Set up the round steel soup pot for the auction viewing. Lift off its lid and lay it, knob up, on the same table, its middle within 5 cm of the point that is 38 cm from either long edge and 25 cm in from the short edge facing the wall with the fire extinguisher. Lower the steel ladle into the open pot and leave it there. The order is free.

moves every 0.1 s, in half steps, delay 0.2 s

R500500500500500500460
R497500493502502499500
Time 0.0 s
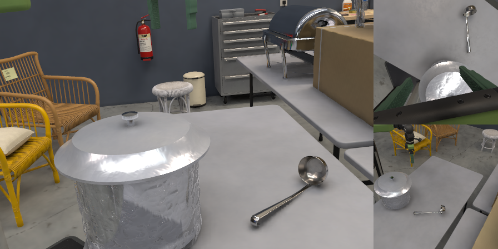C520 R489525487500600500576500435110e465458494

R490500480503502497500
R477500462508506492500
R466498440510508487500
R455496424513510484500
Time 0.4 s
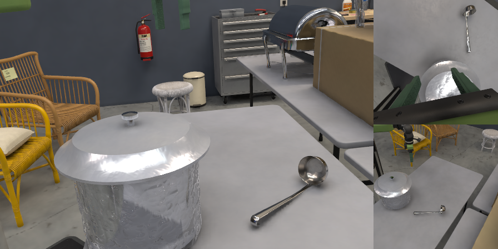C520 R488525485501600501576500435070e464458493

R449494411515512483500
R447492405516512482500
R447490401516512482500
R445488400516512482500
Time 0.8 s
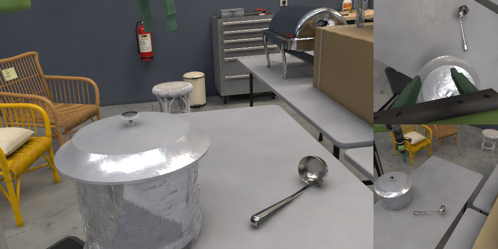C520 R480525473510599508572499430070e453458481

R443486400516514482500
R446486408515512485500
R451486419514512487500
R462488436511508491500
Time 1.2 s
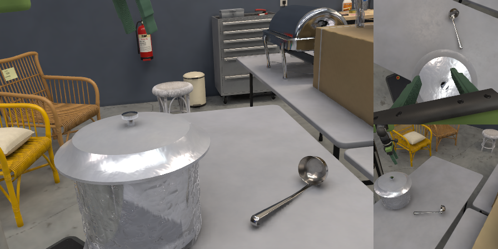C520 R471523456522596517566499425070e439458463

R472492453508506492500
R484494472505504496500
R492498486
hold
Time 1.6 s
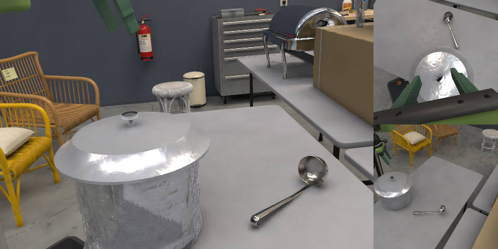C520 R465521446528593522563500422070e429458450

R499500498
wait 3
R501508502e498508501
R501520502e498520501
R500536500e500536500
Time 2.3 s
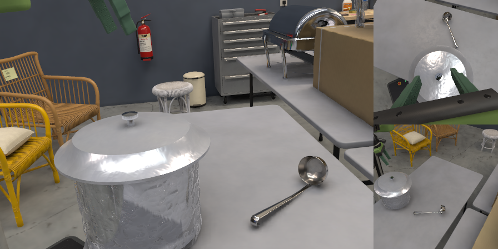C520 R464521444529593523562500421070e428458448

R500552500e501548502
R500566500e504556505
R500572500e506558504
R500570500e503558503
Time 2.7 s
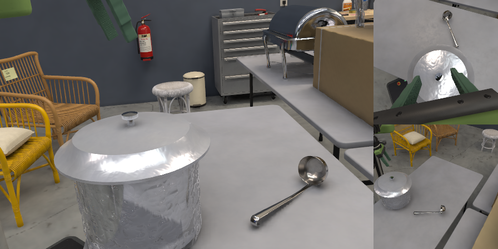C520 R464525444529593523562500421070e428463448

R500568500e501558502
R500570500e501558502
R500570500e501558502
R501570502e501558502
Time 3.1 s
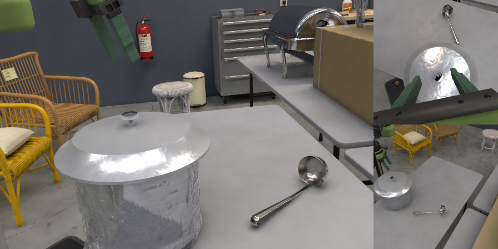C520 R464536444527594522562500421070e428473448

R501566502e500558500
R500568500e500558500
R500566500e500558500
R500560500e497558497
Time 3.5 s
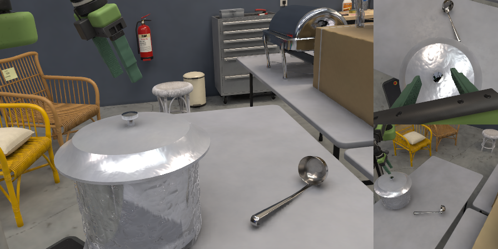C520 R464544444527594521562500421070e428483448

R500548500e494552496
R500532500e494534496
hold
hold
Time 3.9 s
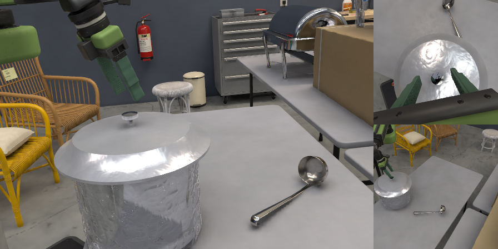C520 R464555444528593522562500421070e428493448

hold
hold
R500506500e500506500
R501522502e500522500
R501540502e500540500
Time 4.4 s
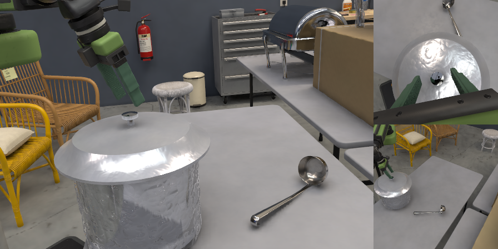C520 R464557444529593523562500421070e428495448

R500554500e501552502
R500556500e499556498
R500546500e499548498
R500528500e500530500
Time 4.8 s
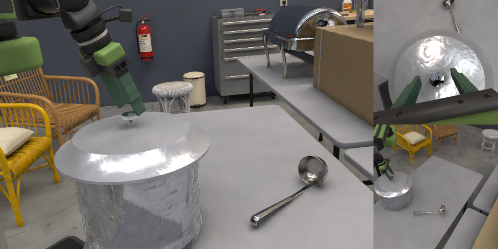C520 R464563444529593523562500421070e428500448

hold
hold
hold
R500500500500500500460
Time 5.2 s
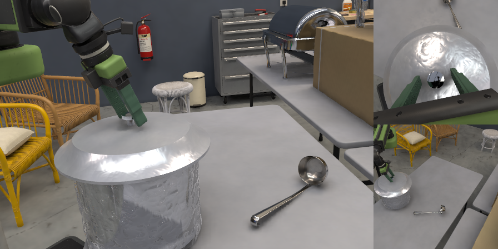C520 R464568444529593523562500421070e428506448

R501500502500500500460
R501500502500500500460
R503500501500500500460
R502500499500500500464
hold
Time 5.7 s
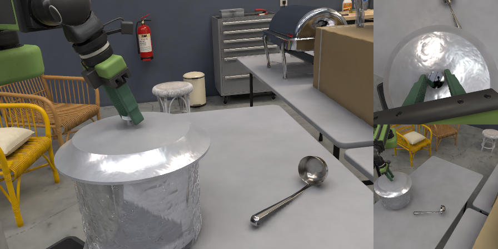C520 R464568445529593523562500421036e428506448

hold
R500500500
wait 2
R500496500
R500482500e498482501
R500462500e497464499
R500446500e497450499
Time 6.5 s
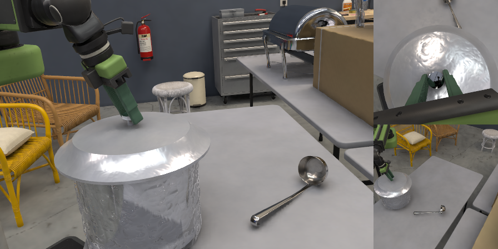C520 R464568444529593523562500421035e428506448

R500436500e495442498
R500440500e497444499
R500454500e498458501
Re499478503
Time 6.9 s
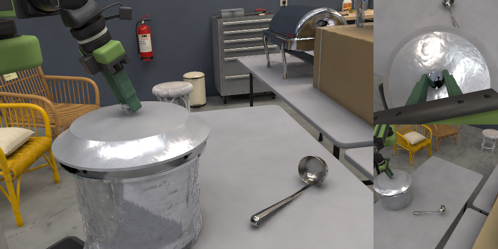C520 R464560444529593523562500421035e428499448

hold
hold
hold
R505498517
R517498534
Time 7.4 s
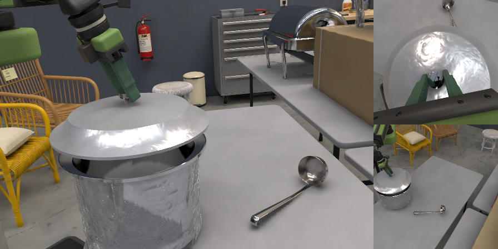C520 R464555444529593523562500421035e428493448

R537498556500502500500
R558500571500504500500
R575500586502504499500
R584498597501504497500
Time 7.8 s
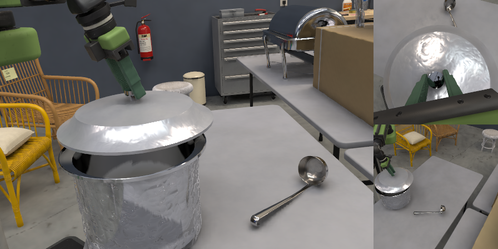C520 R466555449529593522562500421035e430493452

R584498608501504497500
R582498613501504497500
R577498617502504499500
R573498621502504499500
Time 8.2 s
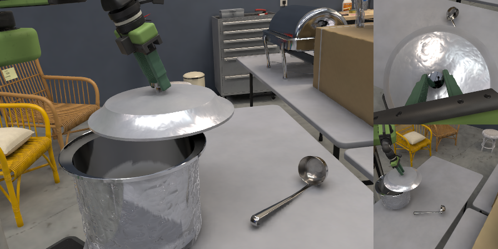C520 R481555466530593521559500419035e440493464

R567498624
R562498628502504499500
R554498629
R549498631502504499500
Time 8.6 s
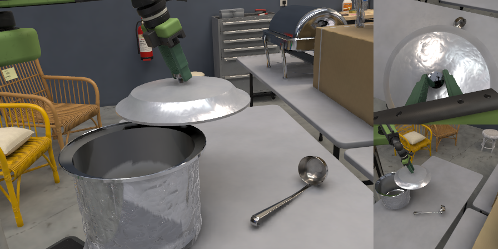C520 R494555485530593520557500418035e450493480

R543496634
R538498636501504497500
R532498638
R526498639502504499500
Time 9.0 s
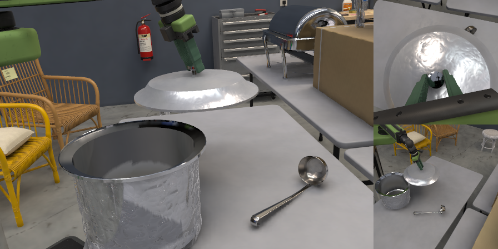C520 R502555507531593520554500416035e457493498

R519498637
R513498640502502499500
R506498638502502499500
R501498641502504499500
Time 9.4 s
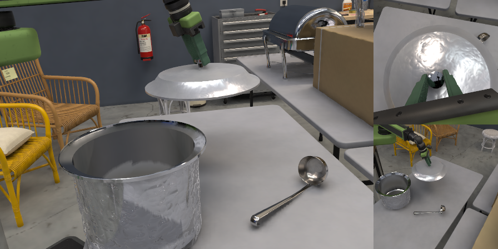C520 R506555527531593519552500415035e460493517

R493498639
R487498640500504500500
R480498639500504500500
R476498638502504499500
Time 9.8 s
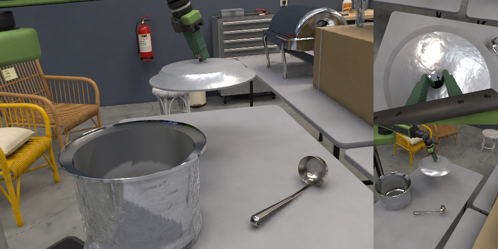C520 R507555553532593518550500413035e461493536

R479498637503504501500
R490498636502504499500
R507498636502504499500
R522498634
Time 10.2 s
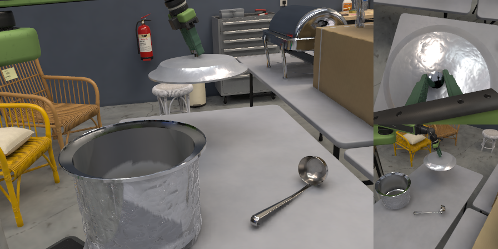C520 R504555575533593517547499412035e458493555

R529498620502502499500
R527500606502502499500
R521498580
R515498557500502500500
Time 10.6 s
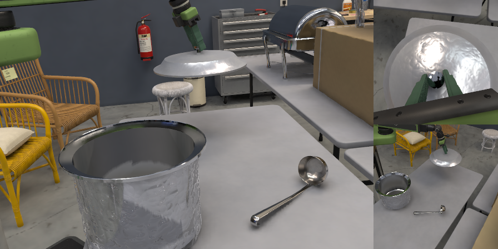C520 R508555597533593516545499411035e461493574

R509498531
hold
hold
hold
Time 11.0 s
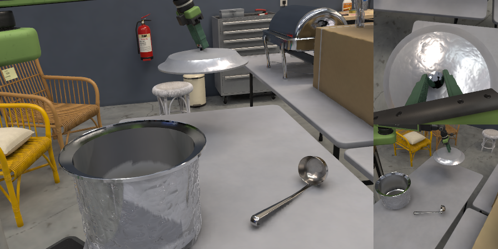C520 R510555606534593516544499410035e465493584

hold
R499502498
R500508500e498510496
R500516500e499520498
R500528500e499532498
R498540501e499542498
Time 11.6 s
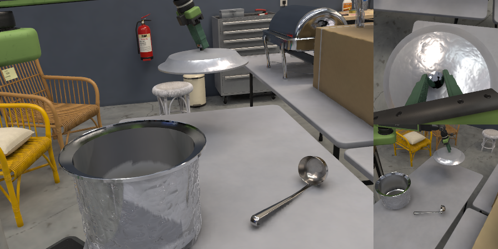C520 R510555606534593516544499410035e465493584

R497552499e500550500
R497562499e504556500
R499568498e507558501
R500568500e507558501
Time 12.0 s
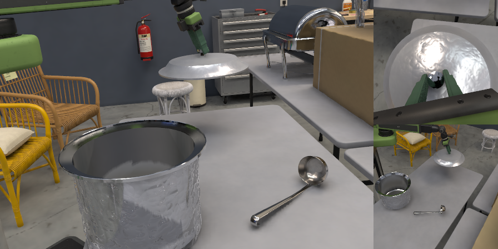C520 R510560606533593516544500410035e465499585

R500566500e504558500
R500568500e503558501
R498566501e502558499
R500566500e502558499
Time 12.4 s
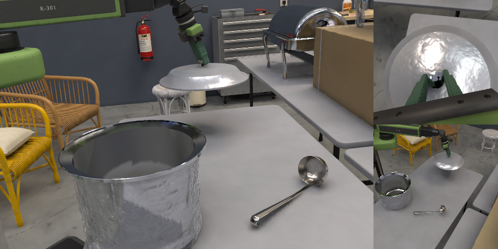C520 R510572606532593515544500410035e466509585

R498566501e500558500
R500566500e502558499
R499566498e502558499
R499566498e502558499
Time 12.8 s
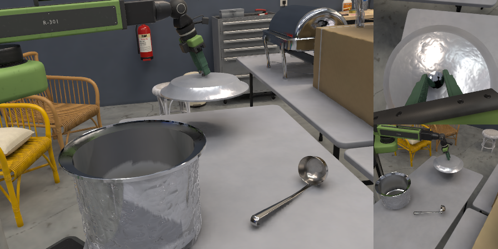C520 R510582606532593515544500410035e466519585

R499566498e499558498
R498564501e500558500
R498568501e503558501
R498566501e502558499
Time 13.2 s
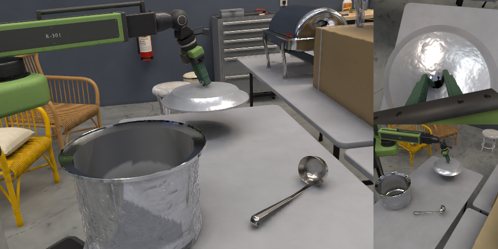C520 R510592606532593515544500410035e466529585

R500568500e503558501
R500566500e502558499
R500566500e502558499
R499566498e502558499
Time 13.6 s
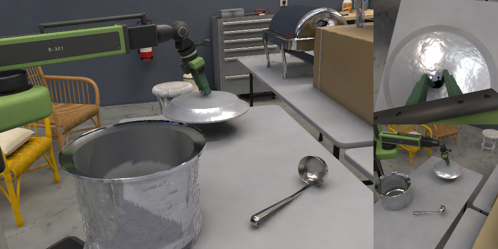C520 R510600606532593515544500410035e466539585

R499564498e499558498
R500564500e499558498
R498562501e499558498
R498556501e494558496
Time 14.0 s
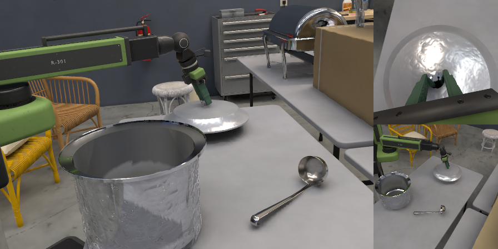C520 R510612606532593515544499410035e466549585

R498544501e494550496
R500530500e496536495
R500516500e501520497
Re502510499
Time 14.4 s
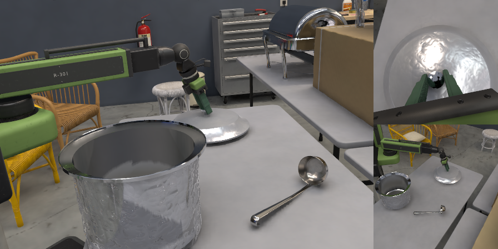C520 R510621606533593516544500410035e465559585

hold
hold
hold
hold
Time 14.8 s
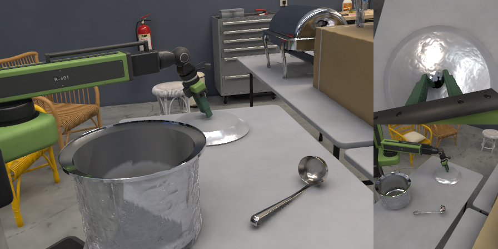C520 R510623606533593516544500410035e466561584

R500500500
R499504498e497508497
R499506498e499510498
R499510498e496512500
R500496500e500498500
Re503494501
hold
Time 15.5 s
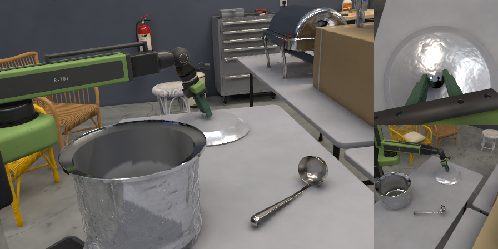C520 R510623606534592517544500410035e465562584

hold
hold
R500502500501500502517
hold
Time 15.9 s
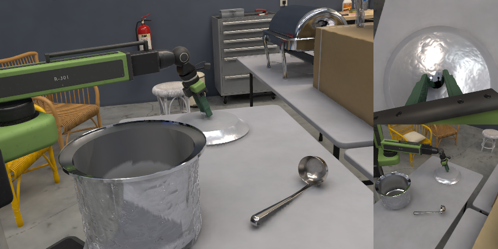C520 R510623606533593516544500410035e466561585

hold
R500502500500500500500
hold
hold
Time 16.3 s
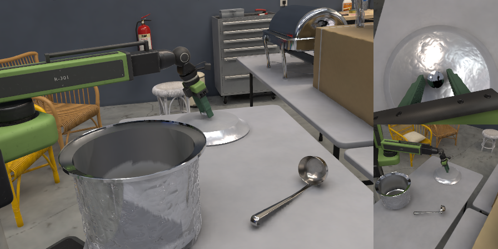C520 R510623606533593516544500410052e466561584

R500496500
R500482500e500482500
R500462500e498464501
R500446500e497450499
R500438500e497442499
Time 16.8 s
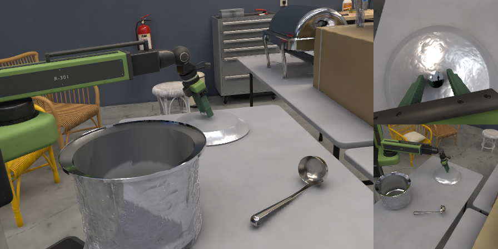C520 R510623606533593516544500410052e466560584

R500444500e500444500
R501458502e500458500
hold
hold
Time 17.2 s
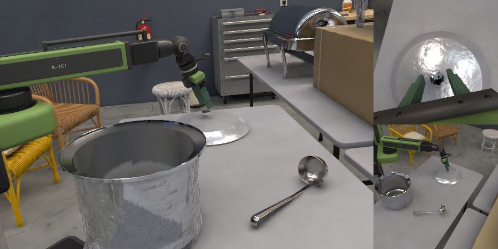C520 R510613606533593516544500410052e466551584

R500498500
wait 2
R508498484497500499481
R518498464497500497500
R530498437491498495500
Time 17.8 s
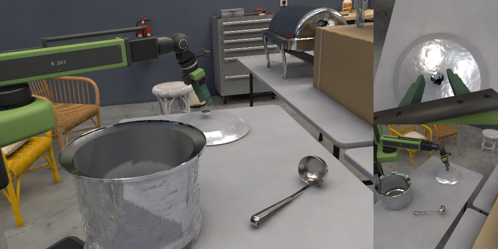C520 R510611606533593516544500410052e466549584

R541498418488498492500
R550498397485498491500
R554498382484498492500
R555498373482498493500
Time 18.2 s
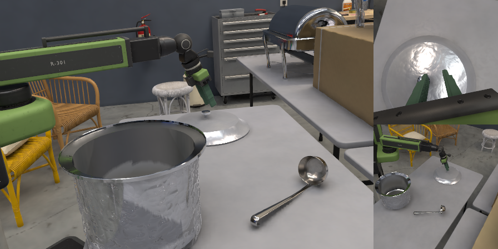C520 R515610596536593512545494411033e468548579

R553496369480498493500
R551496368480498493500
R548494367478498494500
R546494368477498497500
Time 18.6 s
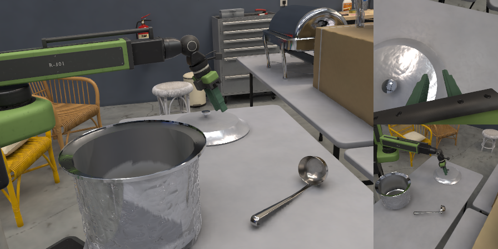C520 R524610575539592504546484413033e473548567

R544496367477498497500
R539496366476498499500
R538496363477498501500
R533494362477500503500
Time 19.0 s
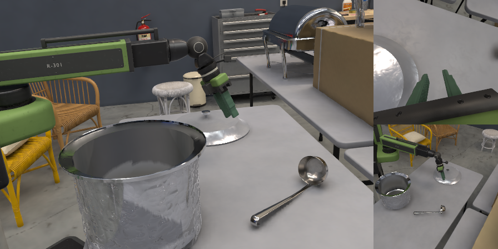C520 R531609553541591493547473416033e479548555

R531494363476500504500
R527494363476500506500
R524496362475498508500
R522496361476500510500
